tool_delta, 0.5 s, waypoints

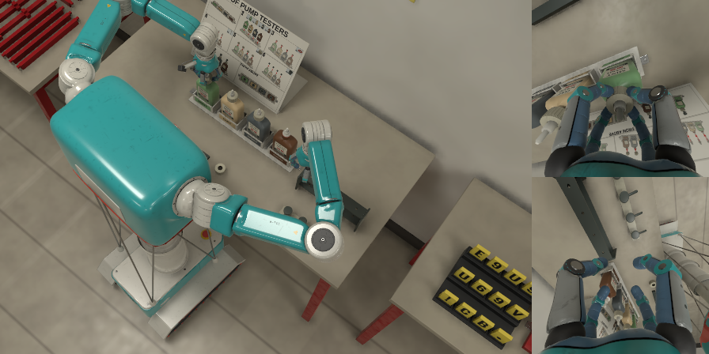R 191 1515 738, 0 100 1, -97 0 25, 50, tips 0 -32 123, 32 0 123, 0 32 123, -32 0 123. L -131 1633 1136, -2 100 0, -97 -2 24, 30, tips 0 20 122, 21 0 123, 0 -23 122, -22 0 122. Base. Camera 1796, 4 91 42, 100 -4 0

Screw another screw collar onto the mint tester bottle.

R500500500500500500501t500500500i500500500m500500500r499500500 L499499499500500455512t500507500i507500500m500493500r493500500 B500500500
